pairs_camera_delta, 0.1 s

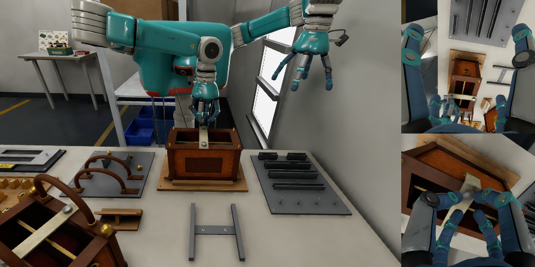R 11 -50 629, -4 88 47, 95 18 -25, 24, tips 0 -19 123, 19 0 123, 0 19 123, -19 0 123. L 285 -150 534, -3 85 53, 82 32 -48, 126, tips 0 72 124, 73 0 123, 0 -73 124, -73 0 123. Base. Camera 1306, 3 -85 -53

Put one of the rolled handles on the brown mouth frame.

R: position x=-3 y=-2 z=-3 rotation rx=+0.1 ry=+0.1 rz=+0.3 grip=+9 thumb thumb_x=+0 thumb_y=-5 thumb_z=+0 index index_x=+5 index_y=+0 index_z=+0 middle middle_x=+0 middle_y=+5 middle_z=+0 ring ring_x=-5 ring_y=+0 ring_z=+0 | L: position x=+0 y=+0 z=+0 thumb thumb_x=+0 thumb_y=+0 thumb_z=+0 index index_x=+0 index_y=+0 index_z=+1 middle middle_x=+0 middle_y=+0 middle_z=+0 ring ring_x=+1 ring_y=+0 ring_z=+0 | base forward=+0 left=+0 turn_left=+0.0
